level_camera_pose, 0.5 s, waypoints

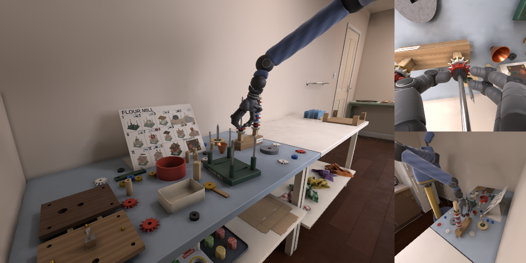R 254 242 1024, -25 95 21, -86 -11 -50, 36, tips 0 -30 159, 15 28 160, -15 28 160. Base. Camera 376, 0 25 97, 100 1 0
R564560506475595521414489450036t500500500i500500500m500500500 B500500500

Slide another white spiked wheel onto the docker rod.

R564559505475595521414489450036
